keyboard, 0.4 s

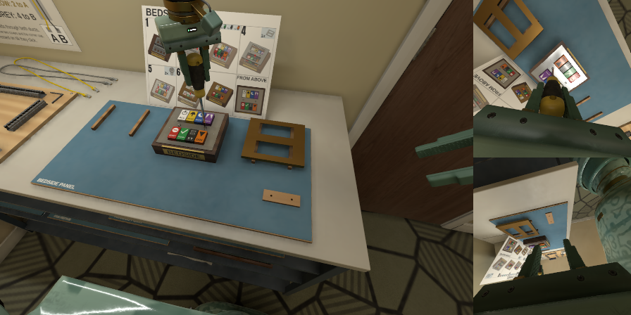R 296 252 183, -69 71 15, -20 1 -98, 44. L -90 256 433, 0 100 2, -91 1 -41, 33. Base. Head 12 52. Camera 473, 0 79 62, 100 0 0

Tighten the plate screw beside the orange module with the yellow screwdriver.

L> w1 q25 x13
